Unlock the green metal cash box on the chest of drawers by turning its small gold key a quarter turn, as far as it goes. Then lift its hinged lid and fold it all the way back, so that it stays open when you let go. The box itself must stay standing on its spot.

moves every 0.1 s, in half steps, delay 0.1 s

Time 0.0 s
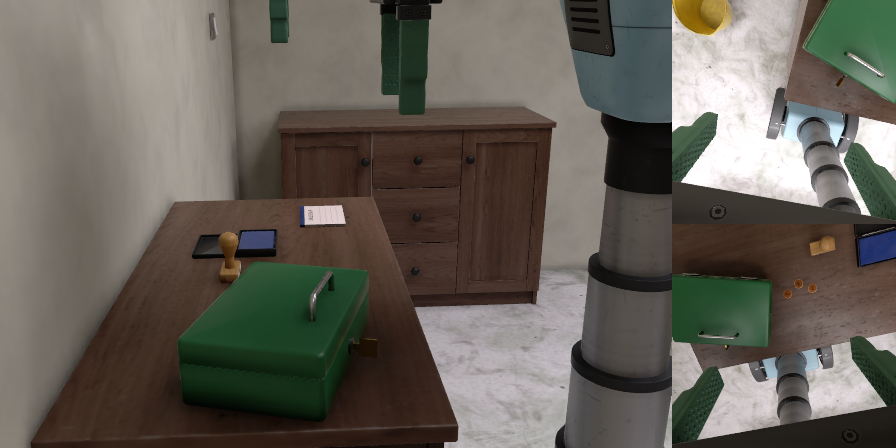C517 R482511490500600499495501600110e518464555 L514521408501600500495500600110e559476350

hold
L500512508500502504500
L497528520500502508500
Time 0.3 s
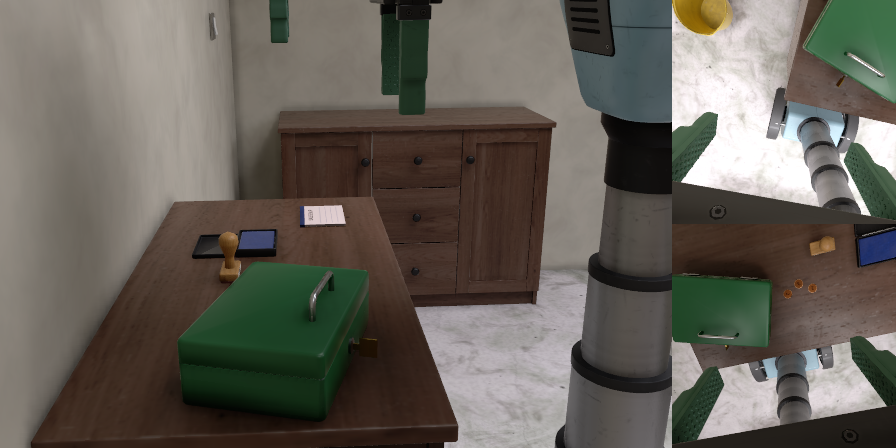C517 R482511490500600499495501600110e518464555 L514522408500600500495500600110e559477350

L496550534499504514500
L494572548499506520489
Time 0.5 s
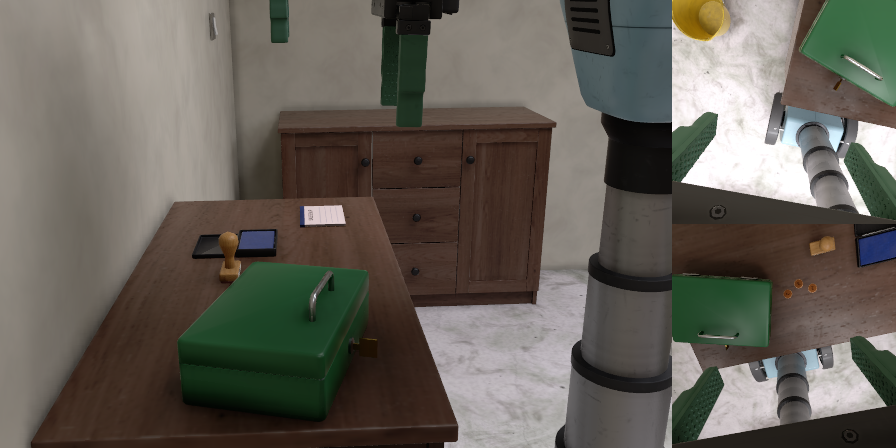C517 R482511490500600499495501600110e518464555 L514525410496600500496500600110e559477350

L491584556501508524500
L491586556501510524483
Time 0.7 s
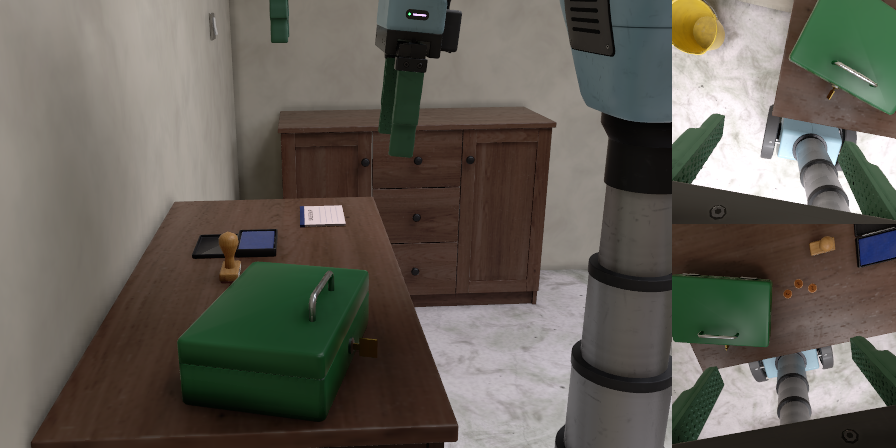C517 R482511490500600499495501600110e518464555 L513536417486599500499500600099e555482352

L491586554501510526500
L493588552503508528474e473544523
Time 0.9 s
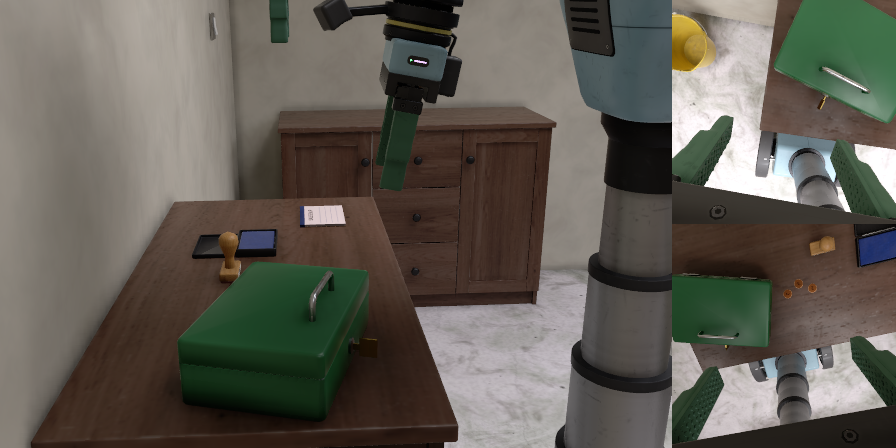C517 R482511490500600499495501600110e518464555 L512543422479598500502501600082e553484353

L496588550503508530500e475546521
L498590548503510530470
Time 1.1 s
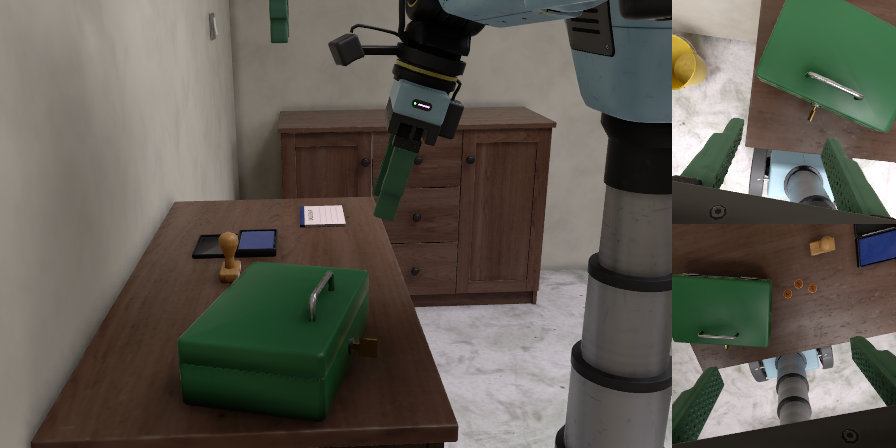C517 R482511490500600499495501600110e518465555 L511553427469595501505500600061e550489356

L502590544504512532500
L506590538504512534483
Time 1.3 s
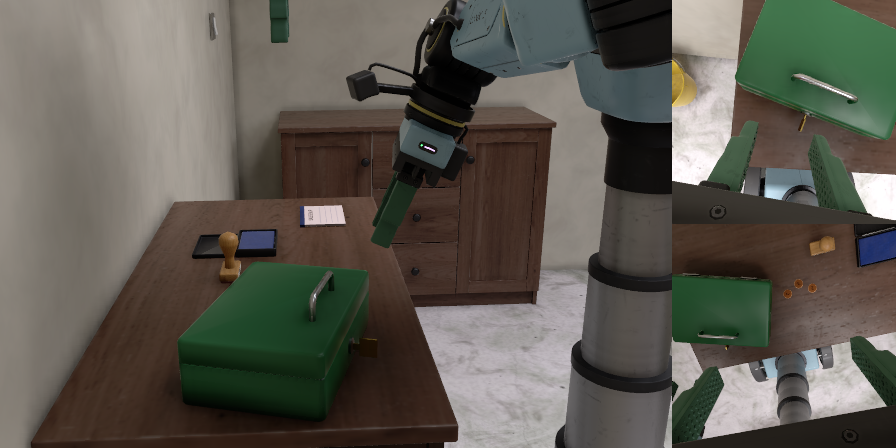C517 R482511490500600499495501600110e518464555 L511562432459591503509500600038e547495359

L512590533506512536500
L517590529506512538500e519584515
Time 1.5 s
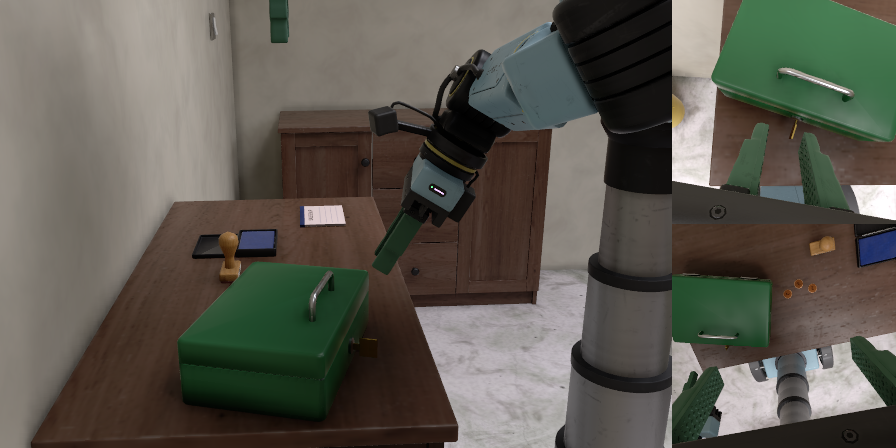C517 R482511490500600499495501600110e518464555 L512575437445583508515500599028e548508362

L521584519506510538500e527578513
L521570513506510534500e534568508
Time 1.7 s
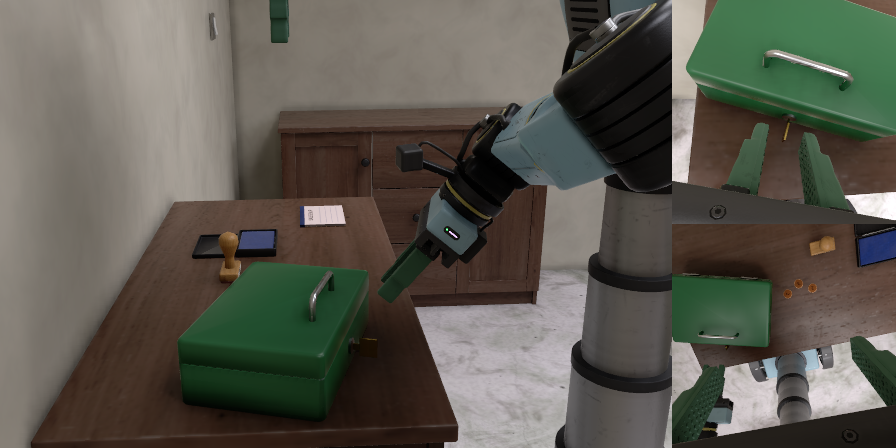C517 R482511490500600499495501600110e518464555 L515584440434575512519500598028e551517363

L518554505505508526500e532550502
L512540501505506520500e524534501
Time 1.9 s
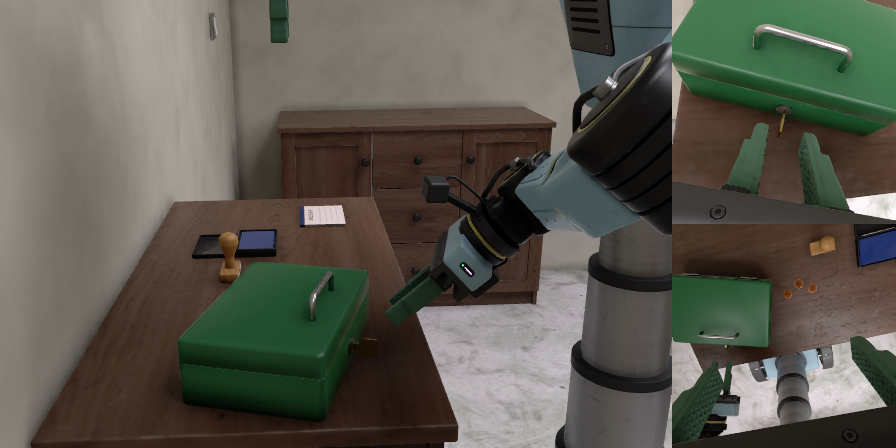C517 R482511490500600499495501600110e518464555 L516589440429569515521500598028e552520364

L506524498503504512500
hold
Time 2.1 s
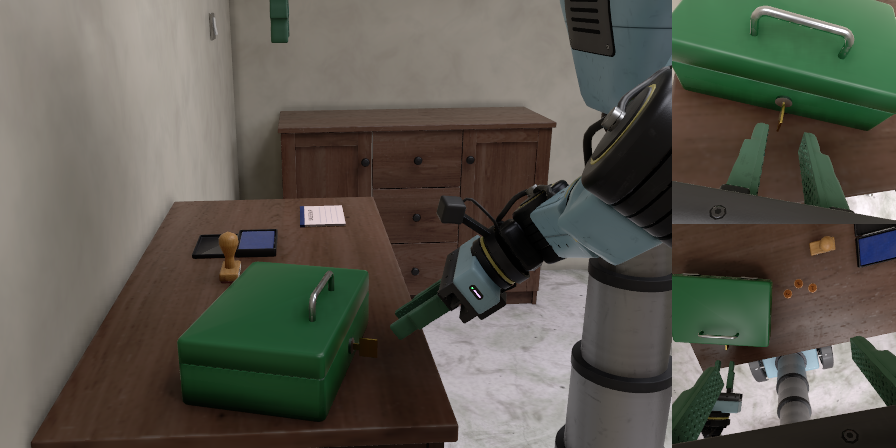C517 R482511490500600499495501600110e518465555 L517592440425564518523500597028e555524364

hold
hold
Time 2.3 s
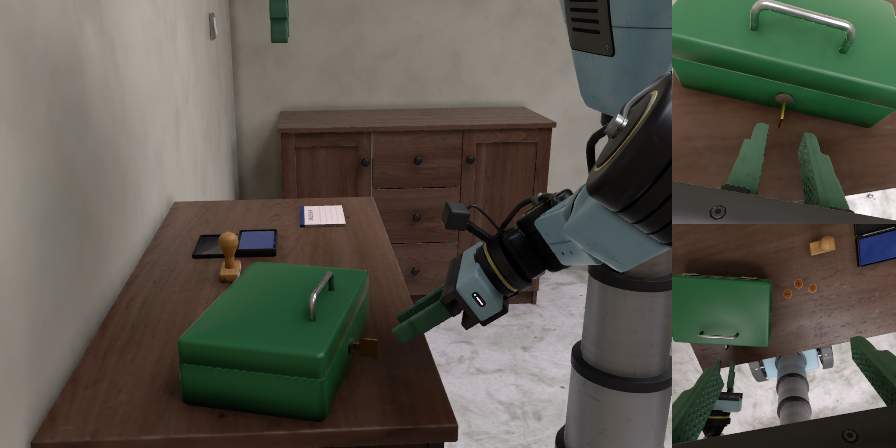C517 R482511490500600499495501600110e518465555 L518593440425563518524500597028e556525364

hold
L480512503500500500497
L462526504500500500496
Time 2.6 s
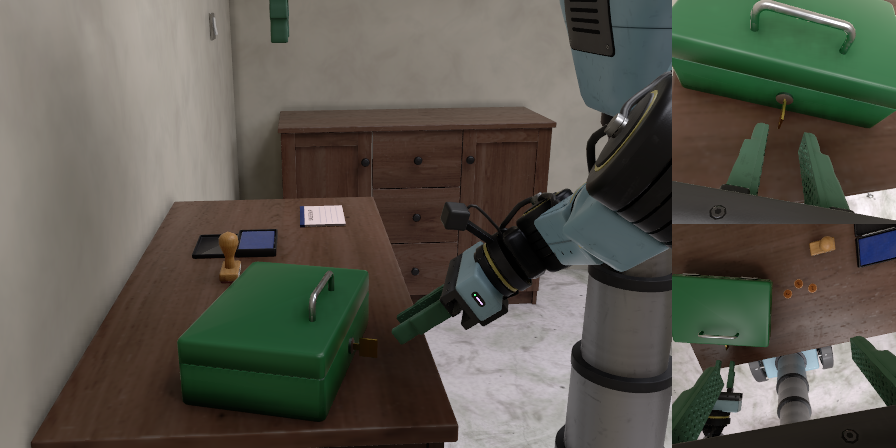C517 R482511490500600499495501600110e518465555 L516594440425563518524500597025e555525364

L458530506
L464526506500500500497
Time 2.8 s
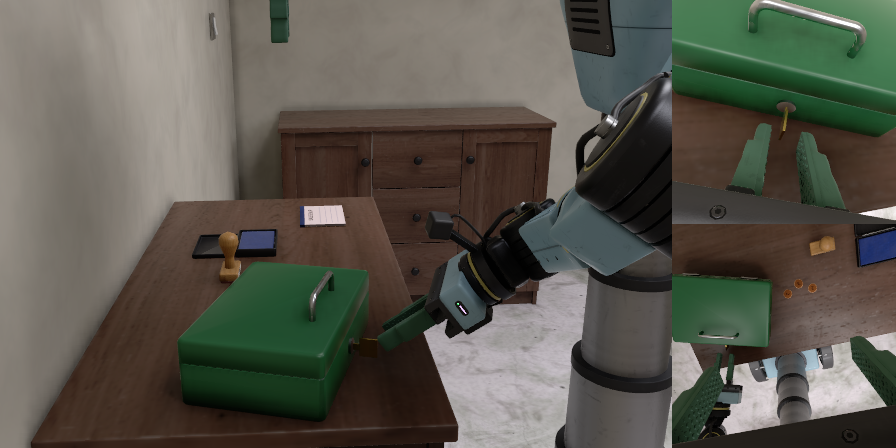C517 R482511490500600499495501600110e518465555 L512597441425563518523500597024e555526365

L474520507
L484514505500500500497
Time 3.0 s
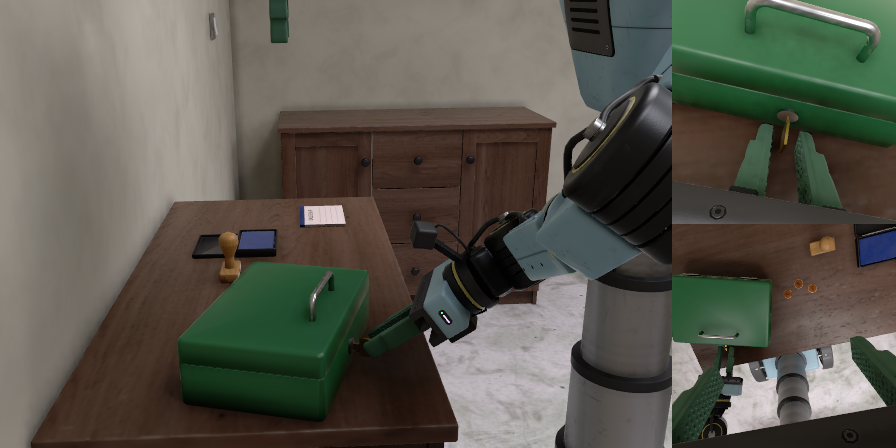C517 R482511490500600499495501600110e518465555 L508599442424563518524500597021e553527367

L492508502498502500500
L498504500498502500497e492496504
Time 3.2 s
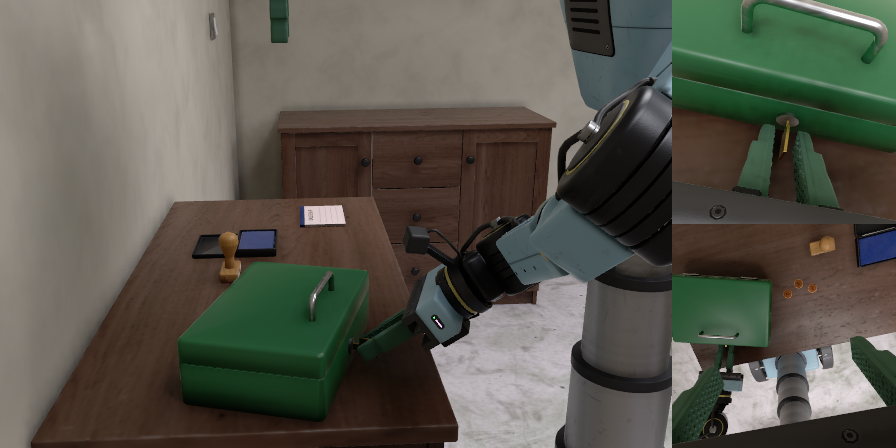C517 R482511490500600499495501600110e518465555 L507601442424563518524500597018e553528369

L500500500496504502500
L500500500490508503497
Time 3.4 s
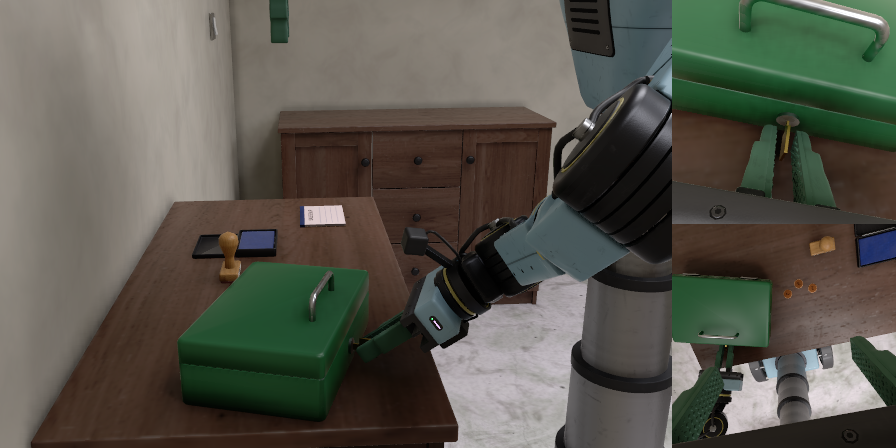C517 R482511490500600499495501600110e518465555 L507601442424563519525502597015e552527369

L500500500478518505500
L500500498464530508497
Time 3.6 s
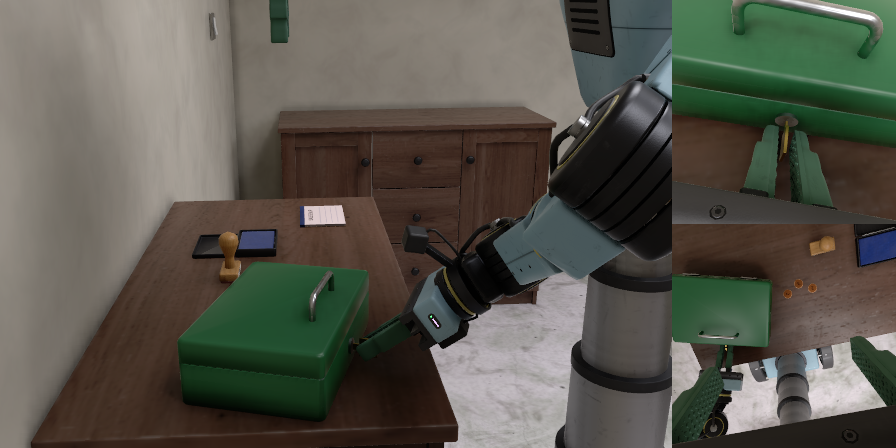C517 R482511490500600499495501600110e518465555 L507601442424563519531510595012e551526369

L502500498443546513500
L504502498429558519497e479484511
